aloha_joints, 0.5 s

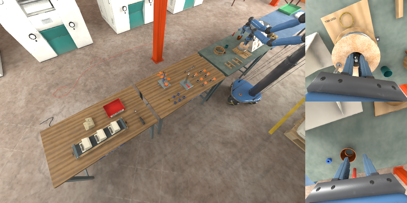R joints 31 35 65 0 -99 2, 558 -503 147, 0 0 -100, 55 84 0, 41. L joints -47 41 51 0 -93 -12, 479 -214 137, 0 1 -100, 86 51 0, 20. Torso joints 829. Base. Camera 1032 2100 1446, 21 -45 -87, -90 -44 1
[-0.826, 0.720, 0.892, -0.005, -1.614, -0.209, 0.21, 0.541, 0.604, 1.134, -0.001, -1.733, 0.039, 0.44, 0.829, 0.000, 0.000, 0.000]

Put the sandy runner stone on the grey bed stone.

[-0.824, 0.715, 0.902, -0.004, -1.618, -0.210, 0.14, 0.541, 0.602, 1.138, -0.001, -1.735, 0.039, 0.44, 0.829, 0.000, 0.000, 0.000]
